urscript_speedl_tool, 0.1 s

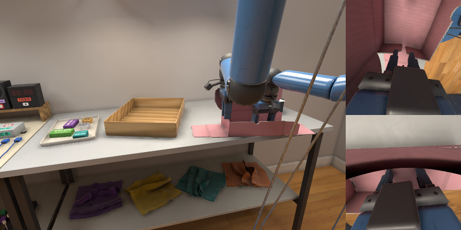R 389 364 846, -2 99 14, 99 0 14, 63. L 225 306 838, 0 100 -1, -1 -1 -100, 30. Base. Camera 1121, -1 34 94, 100 3 0

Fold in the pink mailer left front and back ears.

speedl(in_tool([0.000, 0.000, 0.000, 0.00, 0.00, 0.00]), a=5) # right
rq_move(82) # right
speedl(in_tool([0.001, -0.001, 0.036, 0.00, 0.00, 0.00]), a=5) # left
rq_move(173) # left
set_base([0.000, 0.000, 0.00])
